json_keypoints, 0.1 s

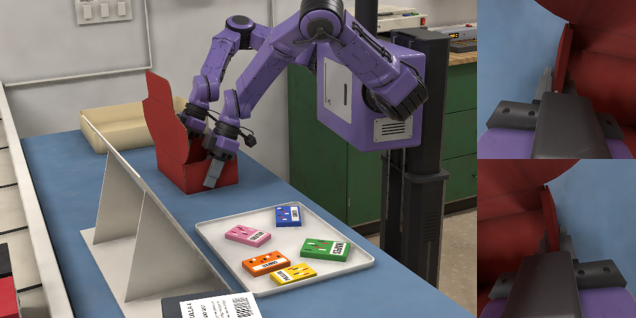R 566 -103 909, 48 11 -87, 22 -97 0, 14. L 517 101 905, 45 13 -89, 22 -97 -3, 18. Base. Camera 749 1532 1481, -20 -92 -34, -97 23 -5
{"right": {"points": [508.4, -116.2, 1013.2, 562.0, -86.6, 908.6, 569.6, -119.7, 908.6]}, "left": {"points": [463.3, 86.0, 1011.4, 521.4, 82.5, 904.6, 512.8, 120.0, 905.6]}, "base": [0.0, 0.0, 0.000]}

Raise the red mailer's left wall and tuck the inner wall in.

{"right": {"points": [509.4, -116.9, 1008.5, 564.2, -88.1, 904.5, 571.3, -118.6, 904.5]}, "left": {"points": [463.4, 84.1, 996.1, 525.0, 83.4, 891.4, 516.0, 120.7, 892.9]}}
